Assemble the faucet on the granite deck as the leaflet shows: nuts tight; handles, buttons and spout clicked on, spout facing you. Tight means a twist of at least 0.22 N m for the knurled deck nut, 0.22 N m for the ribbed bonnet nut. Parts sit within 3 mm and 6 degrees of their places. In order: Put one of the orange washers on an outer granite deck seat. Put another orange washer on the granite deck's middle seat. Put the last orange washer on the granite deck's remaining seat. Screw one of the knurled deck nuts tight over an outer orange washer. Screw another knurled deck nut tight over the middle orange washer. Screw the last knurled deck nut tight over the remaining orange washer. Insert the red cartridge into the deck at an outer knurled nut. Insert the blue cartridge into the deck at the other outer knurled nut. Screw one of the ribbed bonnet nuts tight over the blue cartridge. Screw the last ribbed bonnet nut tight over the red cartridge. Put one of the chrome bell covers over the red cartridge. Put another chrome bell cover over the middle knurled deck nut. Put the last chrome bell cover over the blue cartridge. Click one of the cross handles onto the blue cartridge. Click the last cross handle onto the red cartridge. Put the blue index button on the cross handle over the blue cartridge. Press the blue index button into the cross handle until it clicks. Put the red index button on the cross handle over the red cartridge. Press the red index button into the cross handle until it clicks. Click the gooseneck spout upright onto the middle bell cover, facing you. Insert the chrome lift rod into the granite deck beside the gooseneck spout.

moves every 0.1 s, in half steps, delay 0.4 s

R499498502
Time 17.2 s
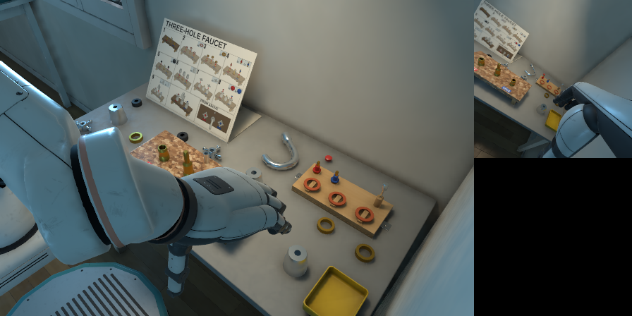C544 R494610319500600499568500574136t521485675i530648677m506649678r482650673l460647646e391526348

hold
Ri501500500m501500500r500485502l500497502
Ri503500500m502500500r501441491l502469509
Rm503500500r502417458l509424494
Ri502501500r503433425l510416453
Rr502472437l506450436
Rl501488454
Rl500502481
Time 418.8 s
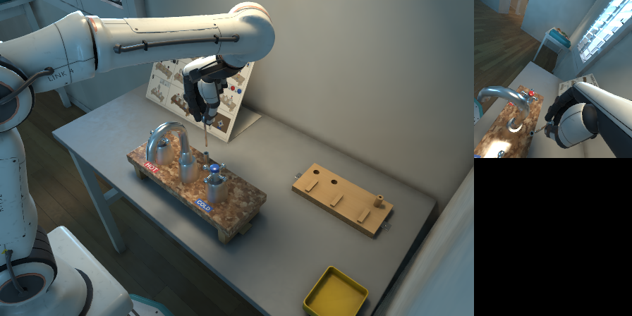C544 R480629423500600500436500577003t521554676i534580678m509577678r486561580l468559572e421555343

R498510499
R499510497
R499510497
R499510497
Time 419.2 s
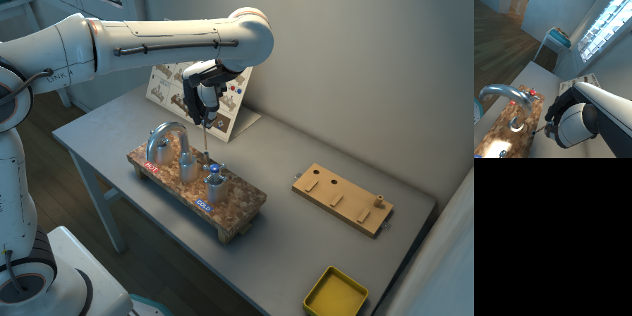C544 R480632422500600500436500577003t521554676i534580678m509577678r486561580l468559572e421555343

R498510499
R498508499
R498508499
R499510497
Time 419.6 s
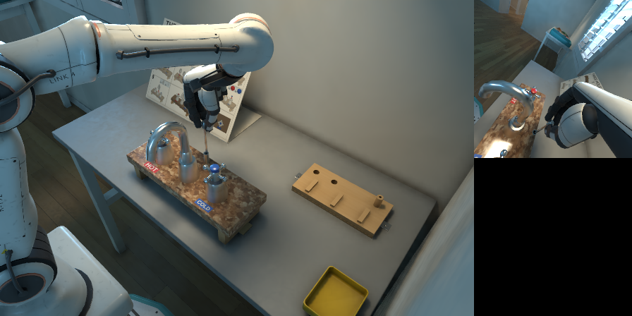C544 R480634422500600499436500577003t521554676i534580678m509577678r486561580l468559572e421555343

R499508497
hold
hold
hold
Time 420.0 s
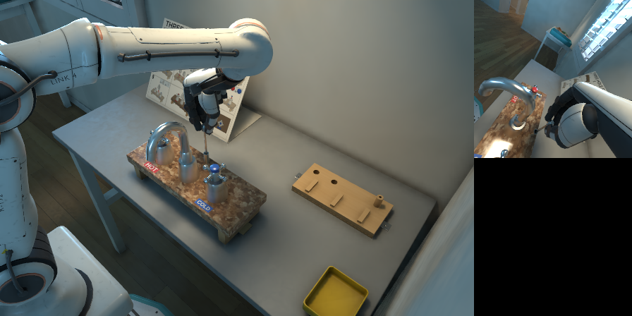C544 R480637422500600499436500577003t521554676i534580678m509577678r486561580l468559572e421555343

R499500497
R501504494
R500506491
R499508493
R499508497
R498510499
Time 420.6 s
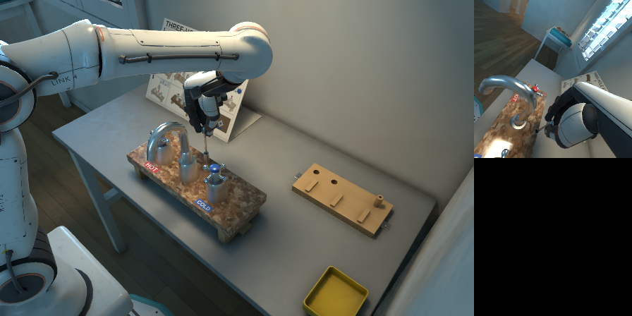C544 R480638422500600500436500577003t521554676i534580678m509577678r486561580l468559572e421555343

R498510499
R499510497
R499508497
R499506497
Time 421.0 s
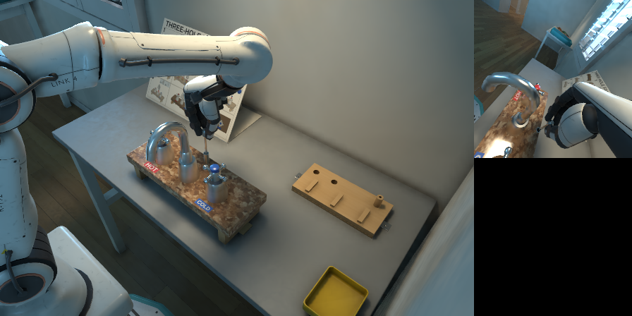C544 R480640421500600500436500577003t521554676i534580678m509577678r486561580l468559572e421555343

R500504500
R500504500
R499506497
R499506497
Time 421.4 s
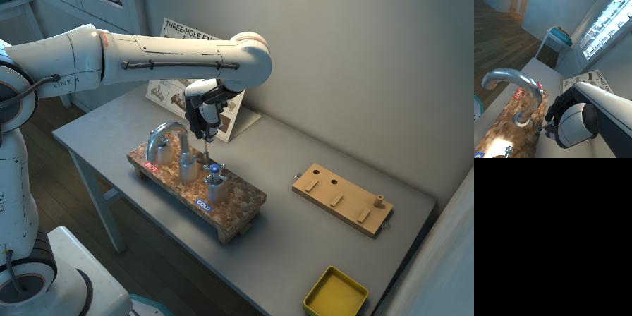C544 R480643421500600500436500577003t521554676i534580678m509577678r486561580l468559572e422555343

R499498497
hold
hold
hold
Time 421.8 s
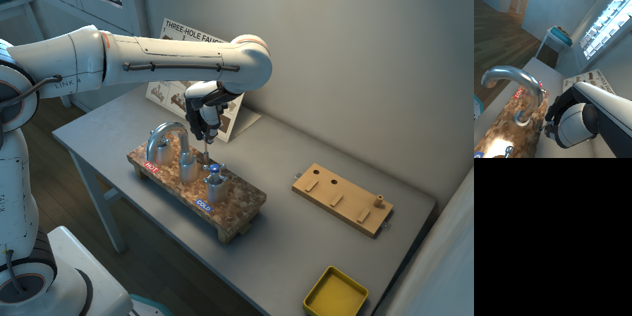C544 R480644421500600500436500577003t521554676i534580677m509577678r486561580l468559572e422556343

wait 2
Rt501506498i499496499m499497499
R499496497t500502500i500498500m500499500
Rt500499500i500501500m500501500
Rt500499500
Rt500499500i500502500m500502500
Rt500498500i500502500m500503500
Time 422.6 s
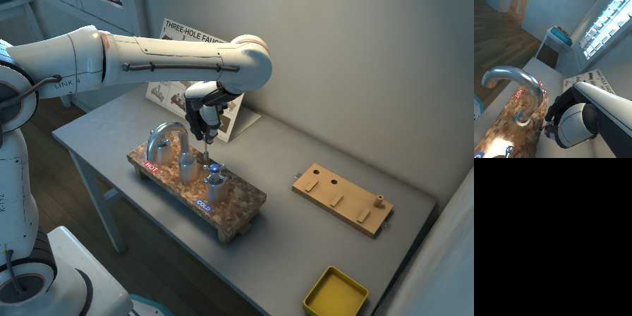C544 R480644421500600500436500577004t521554676i534580678m509577678r486561580l468559572e422555343

Rt500495500i500505500m500507500r500499501l500499501
Rt500494500i500507500m500509500r500497504l501498505
R500486500i500504500r500495506l501498504
R500466500t500499500i500499500m500502500r500498509l501498507
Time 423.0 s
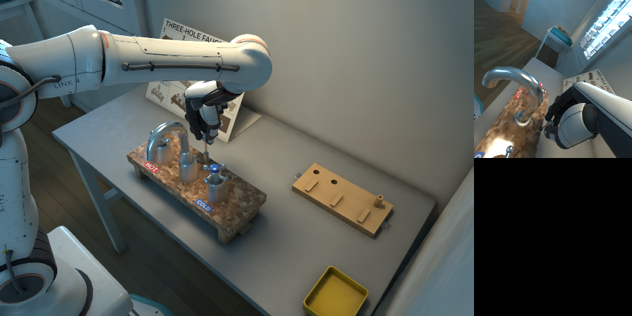C544 R480643421500600500436500577007t521552676i534582678m509578678r486561580l468559572e422555343

R501440498501506498500t500495500i500503500m500505500
R506418496501512498500t500489500i500510500m500510500r500500503l500500504
R521408493500518500500t500486500i500514500m500514500r500500503l501500502
R538410490499520502500r500500503l501500502
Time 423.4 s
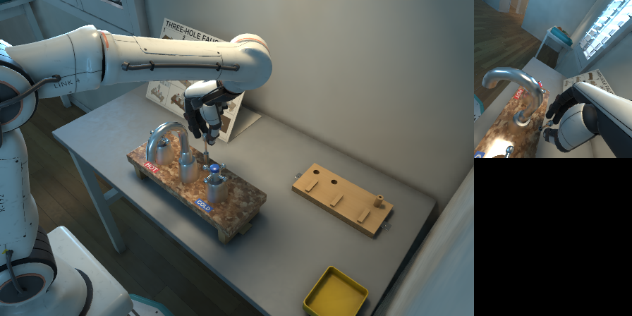C544 R480642421500600500436500577021t521546676i534589678m509587678r486558584l469557576e422555343

R558426486499520502500r500500503l501500502
R572442484500520500500l500500502
R575454483500518500500l500499502
R565466485500516500500
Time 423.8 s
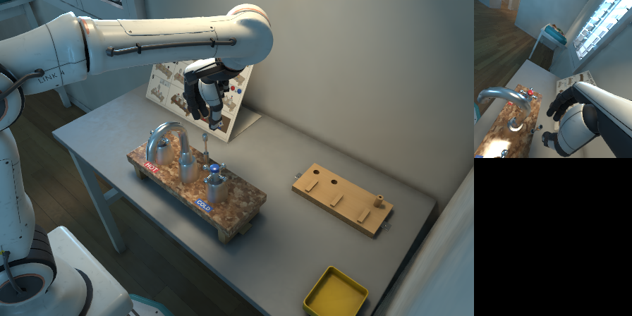C544 R482626421500600500443500582041t521536677i534598678m509598678r486557591l469556582e419554341

R551476487498512499500
R536484491499508497500
R519490494501506498500
R506496496
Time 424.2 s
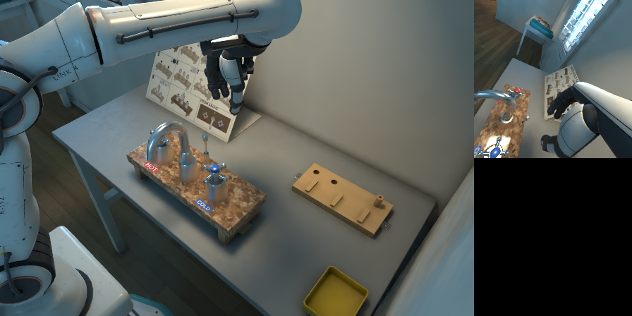C544 R496612418499600500456499590050t521531676i534602678m509603678r486557593l469556584e426556342

hold
hold
hold
hold
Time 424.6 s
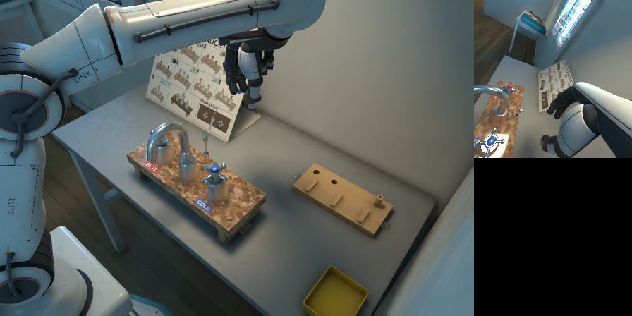C544 R505608416499600500462500593050t521531676i534602678m509603678r486557594l469555585e431558343

hold
hold
hold
hold
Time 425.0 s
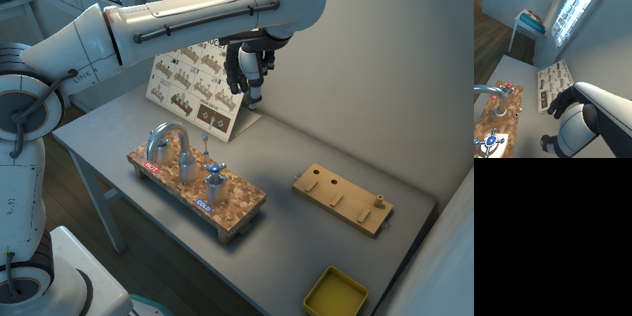C544 R505608416500600500463500593050t521531676i534602678m509603678r486557594l469555585e430558343

hold
hold
hold
hold
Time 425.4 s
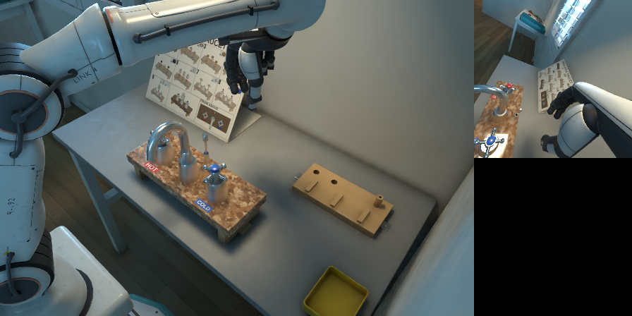C544 R505608416500600500463500593050t521531676i534602678m509603678r486557594l469555585e430558343

done
